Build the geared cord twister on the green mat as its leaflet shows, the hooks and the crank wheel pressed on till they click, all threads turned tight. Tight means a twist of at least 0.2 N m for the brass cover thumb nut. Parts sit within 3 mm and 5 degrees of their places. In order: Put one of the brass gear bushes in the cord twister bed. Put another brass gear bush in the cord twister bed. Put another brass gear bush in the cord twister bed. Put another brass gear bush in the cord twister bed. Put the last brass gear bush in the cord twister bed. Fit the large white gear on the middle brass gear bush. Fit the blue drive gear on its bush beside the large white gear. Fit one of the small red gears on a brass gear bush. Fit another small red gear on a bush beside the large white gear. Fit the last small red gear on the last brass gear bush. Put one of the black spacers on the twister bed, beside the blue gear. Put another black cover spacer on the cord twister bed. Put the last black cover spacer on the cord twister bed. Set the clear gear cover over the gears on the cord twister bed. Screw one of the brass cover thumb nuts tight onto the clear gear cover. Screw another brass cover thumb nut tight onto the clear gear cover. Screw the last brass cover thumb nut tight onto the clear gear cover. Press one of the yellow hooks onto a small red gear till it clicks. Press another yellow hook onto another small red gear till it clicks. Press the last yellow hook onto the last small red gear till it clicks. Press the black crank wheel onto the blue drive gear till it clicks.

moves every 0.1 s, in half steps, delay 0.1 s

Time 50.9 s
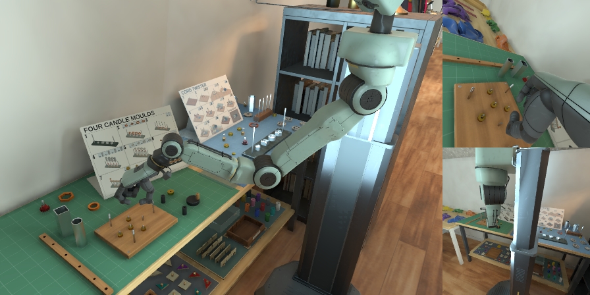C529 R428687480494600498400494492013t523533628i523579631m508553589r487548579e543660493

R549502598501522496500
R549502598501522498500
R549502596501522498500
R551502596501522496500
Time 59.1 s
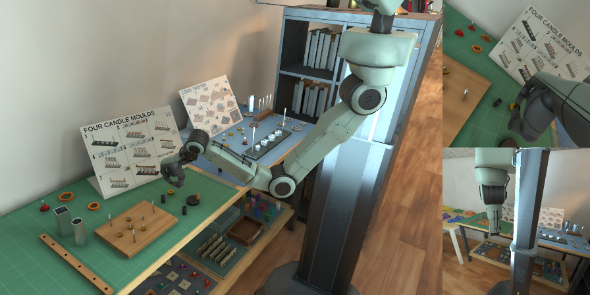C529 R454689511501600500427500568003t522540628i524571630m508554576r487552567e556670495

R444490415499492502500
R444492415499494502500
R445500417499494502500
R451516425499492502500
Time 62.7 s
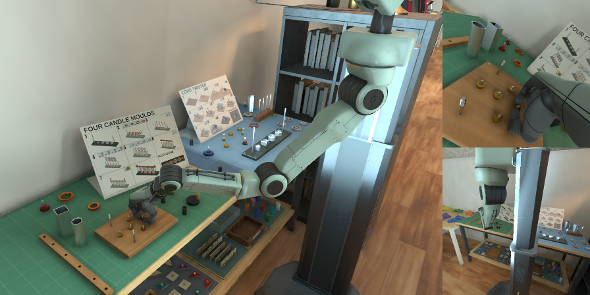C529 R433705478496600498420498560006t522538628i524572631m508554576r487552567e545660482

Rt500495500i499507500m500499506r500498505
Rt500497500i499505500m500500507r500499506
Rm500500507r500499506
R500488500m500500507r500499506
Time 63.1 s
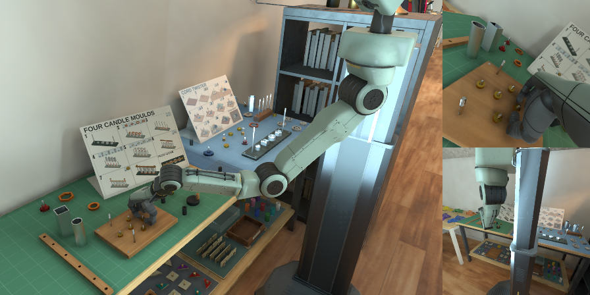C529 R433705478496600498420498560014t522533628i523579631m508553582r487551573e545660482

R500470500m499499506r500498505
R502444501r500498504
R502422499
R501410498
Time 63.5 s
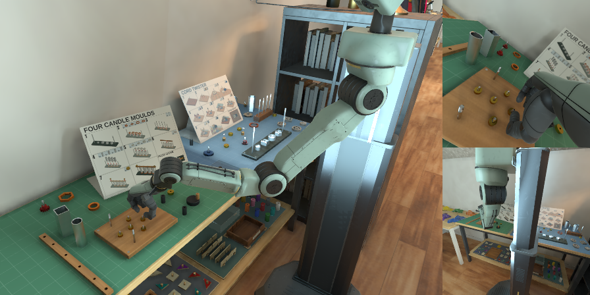C529 R433696478496600498420498560013t522533628i523579631m508552589r487548579e544660482

R500410500r500500501
R500424500
R500444500
R500466500
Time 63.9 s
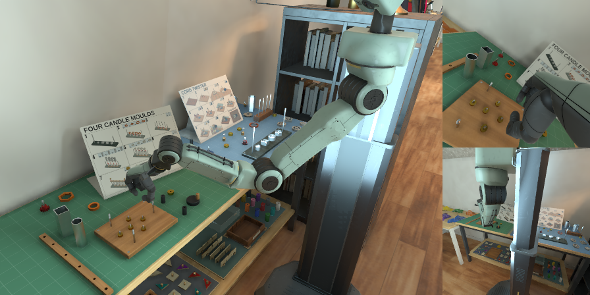C529 R433678478496600498420498560013t522533628i523579631m507552589r487548580e540655481

R500484500
R500496500
hold
hold
B498500499
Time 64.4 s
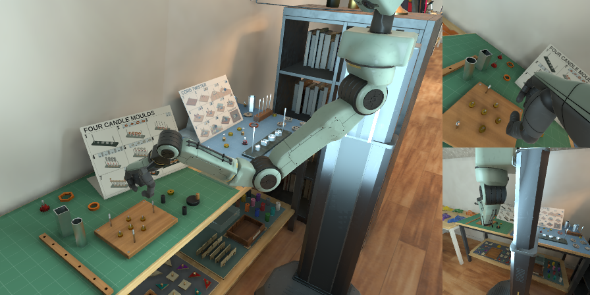C529 R433675478496600498420498560013t522533628i523579631m507552589r487548580e539654480

B493500496
B485500491
B476500487
B468501483
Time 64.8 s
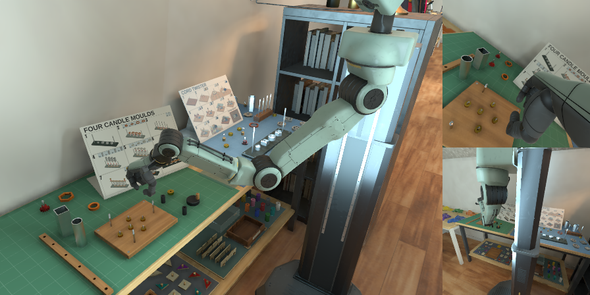C529 R434675482496600498421498561013t522533628i523579631m507552589r487548580e540654484

B461501479
R501498504 B456501477
B451501474
B446502471
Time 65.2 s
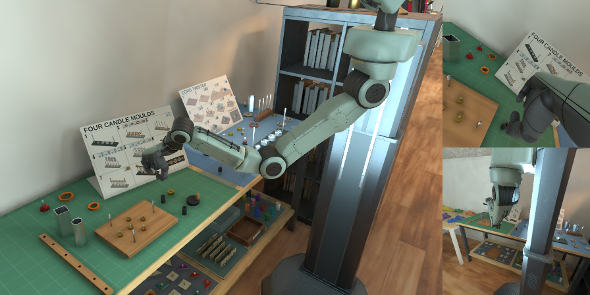C529 R442675508496600498425498566013t522533628i523579631m507552589r487548580e548653503

B442502469
B440502469
B440502468
B440502468
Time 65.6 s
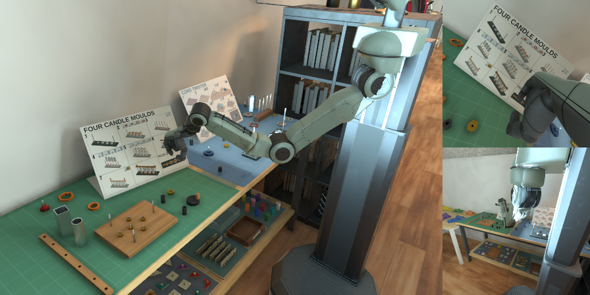C529 R458675547496600499432498573013t522533628i523579631m507552589r487548580e563653531

B440502469
B443502470
B446501472
B451501475
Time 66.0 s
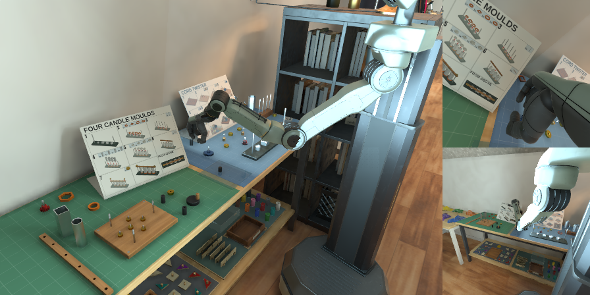C529 R478675585496600499439498580013t522533628i523579631m507552589r487548580e580653559

B456501476
B462501479
B469501484
R499500496 B477501488
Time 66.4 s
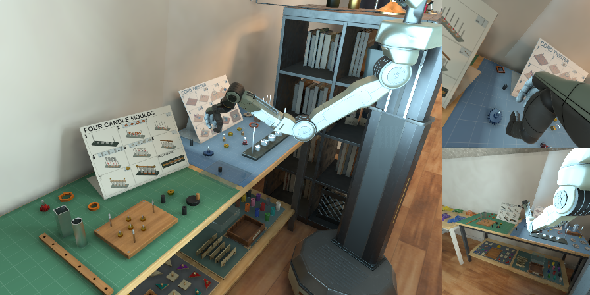C529 R495675611496600499445498584013t522533628i523579631m507552589r487548580e596654578

B485500493
B493500497
B500500494
R498502499 B507500484
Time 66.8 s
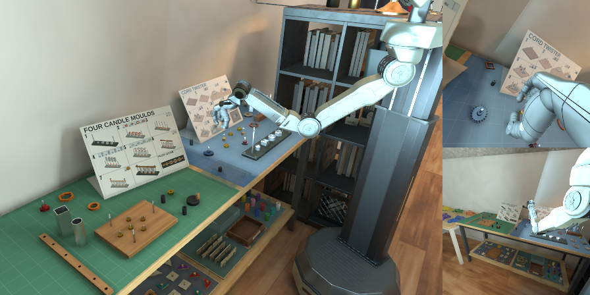C529 R502675620495600499447498585013t522533628i523579631m507552589r487548580e602654584

B513500471
R499502504 B518500459
B522499450
R499500502 B526499444
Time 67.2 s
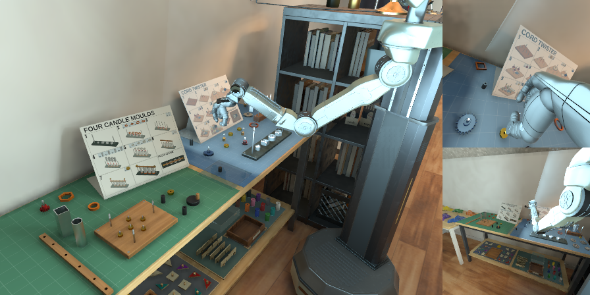C529 R501675632496600500454498589013t522533628i523579631m507552589r487548580e598654588

B527499442
R500500500 B527499441
B526499443
B524499448
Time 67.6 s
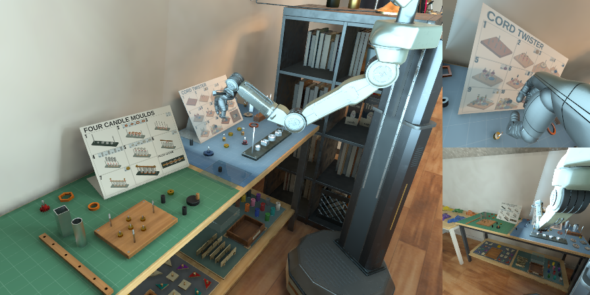C529 R502675658496600501470498595013t522533628i523579631m507552589r487548580e590654599

B519499457
B514499468
R501498498 B509500482
hold
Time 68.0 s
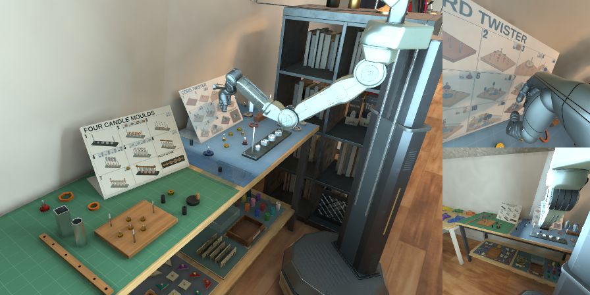C529 R506675679496600501483498599013t522533628i523579631m507552589r487548580e586654608

R499498496
hold
hold
hold
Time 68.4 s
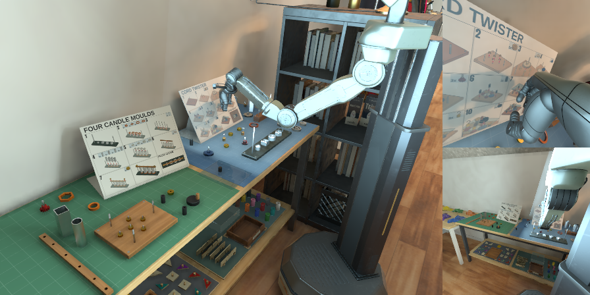C529 R507675680496600501484498599013t522533628i523579631m507552589r487548580e585654609

hold
hold
hold
R518500511501500498500
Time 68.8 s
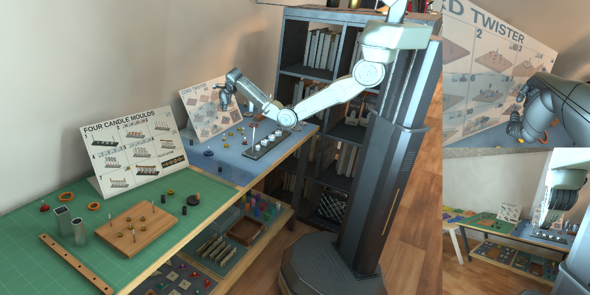C529 R506675680496600501484498599013t522533628i523579631m507552589r487548580e585654609

R534500525
R553500540499500496500
R568498551500502494500
R577502558500502492500
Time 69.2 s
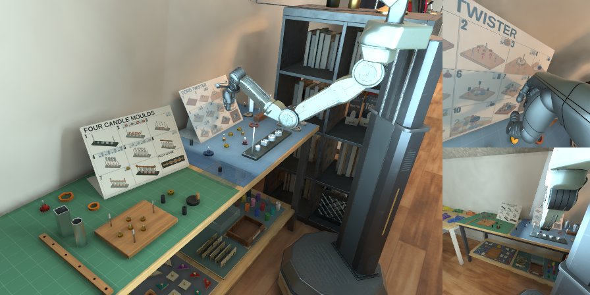C529 R513675685498600501484498599013t522533628i523579631m507552589r487548580e588655611

R576504562500500492500
R570508566500500492500
R567512572500502492500
R559518576502502492500
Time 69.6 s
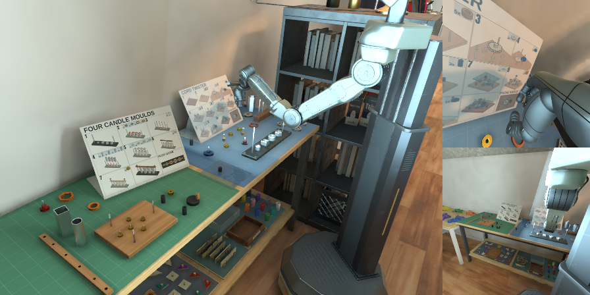C529 R530676699504600501484499599013t522533628i523579631m507552589r487548580e595657617

R551524582502500492500
R542530583500500492500
R535534585502502492500
R529536586502502492500
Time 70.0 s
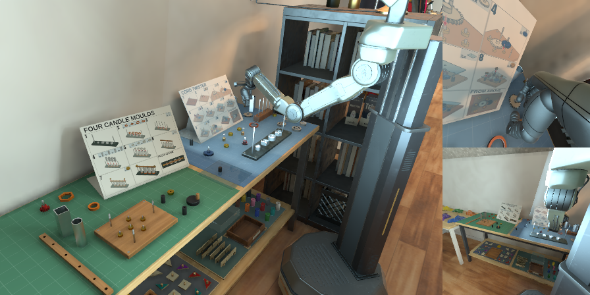C529 R542681717510599501485500599013t522533628i523579631m507552589r487548580e599653626

R525538585502500492500
R520538575504500495500
R517540561503500497500
R513538541503500497500
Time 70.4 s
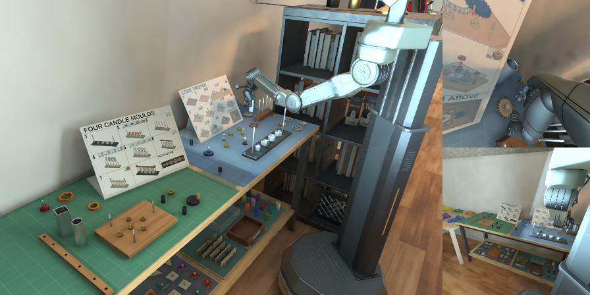C529 R549690735516599501486501599013t522533628i523579631m507552589r487548580e599643636

R504536522
R498526508
hold
hold
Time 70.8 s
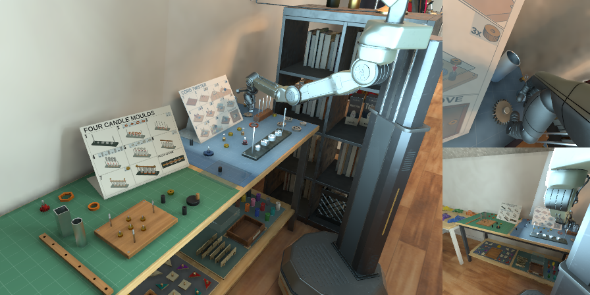C529 R551698741518598502486501599013t522533628i523579631m507552589r487548580e599637641

hold
R501514498
R499526498502502501500
R499530498
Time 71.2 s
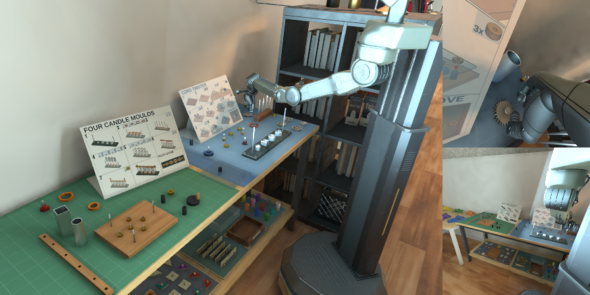C529 R550699741518598502486500599013t522533628i523579631m507552589r487548580e599637640

R499526498
R501520498
R500516500
R500512500
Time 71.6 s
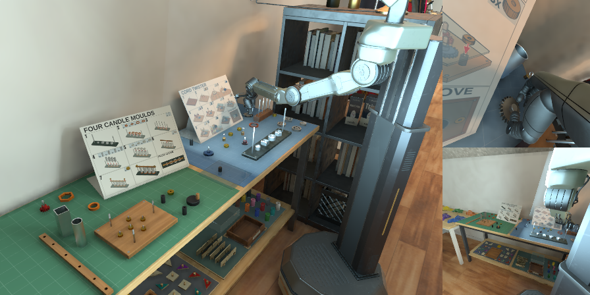C529 R550705741517598503487500599013t522533628i523579631m507552589r487548580e599637640

R500508500
hold
hold
Rt500501500i500498500
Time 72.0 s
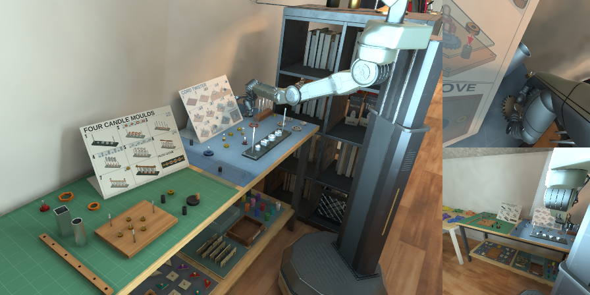C529 R550707741517598503487499599013t522533628i523579630m507552589r487548580e598637641

Rt500505500i501495500
hold
Ri500495500
Rt500497500i500495500
Ri500495500
